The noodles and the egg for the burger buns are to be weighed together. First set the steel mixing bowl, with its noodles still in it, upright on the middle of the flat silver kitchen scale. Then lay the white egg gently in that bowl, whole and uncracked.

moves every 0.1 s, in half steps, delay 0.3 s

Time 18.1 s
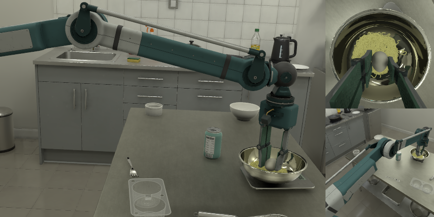C517 R599642574500600501573501432041e441538584

hold
hold
R500502500
hold
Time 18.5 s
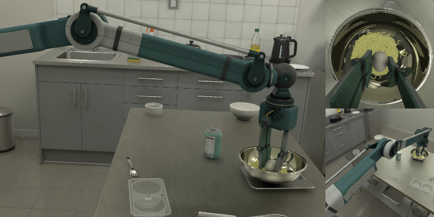C517 R599643574500600501573501432041e441538584

hold
hold
hold
R500480500
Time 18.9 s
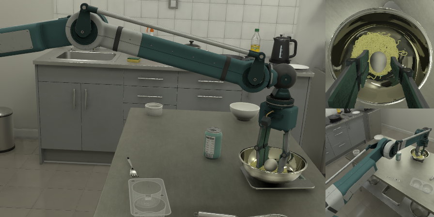C517 R599643574500600501573501432058e441538584

R500456500
R498430501
R500416500
R500406500
